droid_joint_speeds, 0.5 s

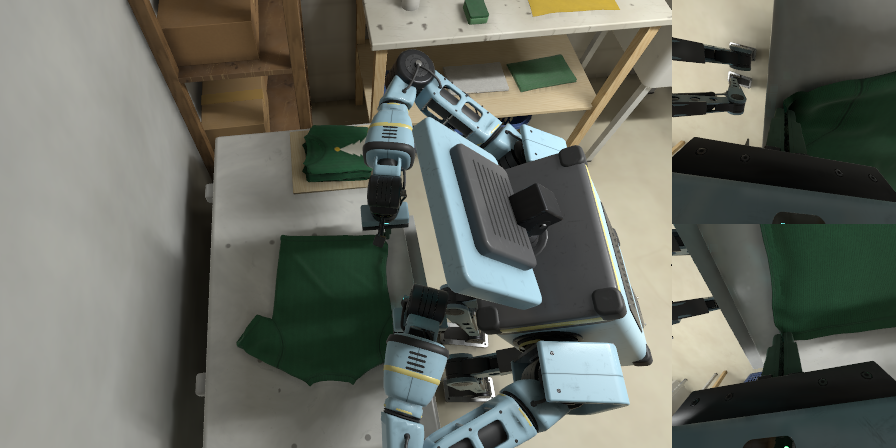R joints 149 36 -104 124 -69 81 -11, 391 -127 883, -7 -1 -100, 99 8 -7, 3. L joints 124 36 -77 140 99 -98 17, 325 120 865, 0 -1 -100, 100 5 0, 3. Torso joints 287. Base. Camera 467 416 1940, 4 -47 -88, -100 -4 -3

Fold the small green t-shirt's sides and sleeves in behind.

[0.02, 0.03, 0.01, -0.01, 0.03, 0.02, 0.02, 0.97, 0.08, -0.01, 0.09, -0.05, 0.13, -0.05, -0.02, 0.97, 0.000, 0.000, 0.000, 0.000]
